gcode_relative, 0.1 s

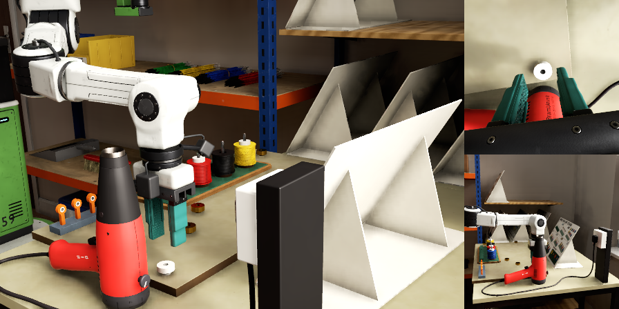R 953 -268 86, 0 0 -100, 100 -1 0, 40. Base. Camera 1597 -908 484, -59 76 -28, 79 61 -3

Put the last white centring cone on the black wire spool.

G91 G1 X0.0 Y-0.1 Z-7.1 A0.0 B0.0 C0.0 S44.0
